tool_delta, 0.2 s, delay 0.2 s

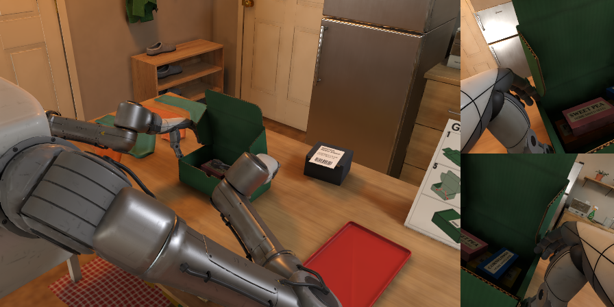R 87 633 932, -4 91 42, 53 -33 78, 76, tips 11 4 133, 25 98 135, 7 95 135, -11 97 131. L -94 627 1095, 46 89 0, -61 31 -73, 75, tips 11 -5 133, 25 -97 136, 7 -96 135, -12 -98 131. Base. Camera 700, 1 50 86, 100 -3 0

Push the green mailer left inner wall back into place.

R502501495501500500496t500499500i489490500m510502500r500500500 L499503508499500500499t500500500i501501500 B500500500
